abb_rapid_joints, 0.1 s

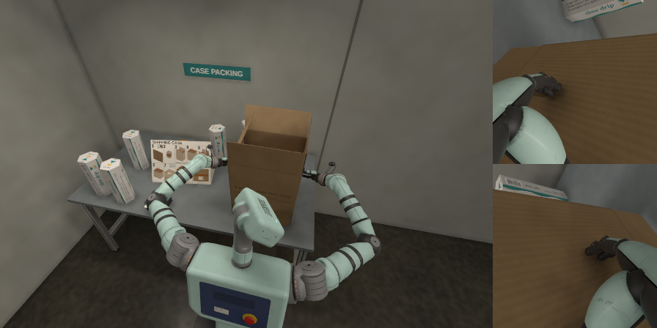R joints 72 66 -36 87 128 -53 118, 661 -167 358, 17 98 12, 64 -1 -77, 81, tips 12 -31 89, 20 107 92, 3 114 88. L joints 73 70 -40 88 131 -49 116, 658 177 359, 19 -97 13, -63 -2 77, 81, tips 14 31 89, 18 -109 90, 5 -113 89. Torso joints 159. Base. Camera -285 -107 1157, 75 18 -64, 24 -97 0
T_ROB_R: MoveAbsJ [71.5,66.3,-36.0,86.5,127.9,-53.1,118.4], vmax, fine, tool0;
T_ROB_R: g_MoveTo 80.6;
T_ROB_R: Set_thumb [11.6,-30.5,89.4];
T_ROB_R: Set_index [19.9,106.9,92.1];
T_ROB_R: Set_middle [3.2,114.0,88.4];
T_ROB_L: MoveAbsJ [72.8,70.1,-40.4,87.9,131.4,-49.0,116.1], vmax, fine, tool0;
T_ROB_L: g_MoveTo 80.6;
T_ROB_L: Set_thumb [13.9,31.0,89.2];
T_ROB_L: Set_index [17.9,-109.3,90.3];
T_ROB_L: Set_middle [4.9,-113.1,89.5];
Set_torso [159.1];
Set_base [0.0,0.0,0.0];

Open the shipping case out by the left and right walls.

T_ROB_R: MoveAbsJ [70.9,66.8,-37.3,87.9,128.0,-51.8,122.5], vmax, fine, tool0;
T_ROB_R: Set_thumb [12.6,-31.0,88.4];
T_ROB_R: Set_index [16.8,107.3,91.6];
T_ROB_R: Set_middle [4.2,105.5,93.4];
T_ROB_L: MoveAbsJ [72.3,70.4,-41.9,89.1,131.5,-47.7,119.9], vmax, fine, tool0;
T_ROB_L: Set_thumb [13.4,30.1,90.0];
T_ROB_L: Set_index [18.0,-109.5,90.1];
T_ROB_L: Set_middle [3.4,-106.6,93.5];
Set_base [-0.1,0.0,0.0];
